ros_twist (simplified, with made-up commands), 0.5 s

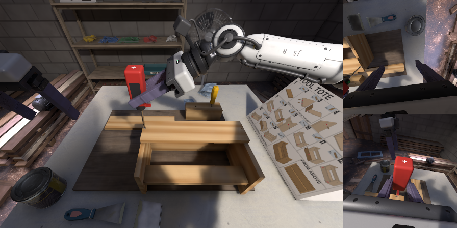R 455 99 313, 0 84 -53, 100 1 2, 42. L 410 325 291, 26 0 -96, 1 100 0, 112. Base. Head 0 43. Camera 150 -1 530, 73 0 -68, 0 -100 0

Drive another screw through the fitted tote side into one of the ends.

right_twist: {linear: {x: 0.001, y: 0.000, z: -0.004}, angular: {x: 0.00, y: 0.00, z: 0.00}}
right_gripper: {position: 0.032}
left_twist: {linear: {x: 0.000, y: 0.000, z: 0.000}, angular: {x: 0.00, y: 0.00, z: 0.00}}
left_gripper: {position: 0.112}
cmd_vel: {linear: {x: 0.000, y: 0.000}, angular: {z: 0.000}}
head: {pan: 0.00, tilt: 0.00}
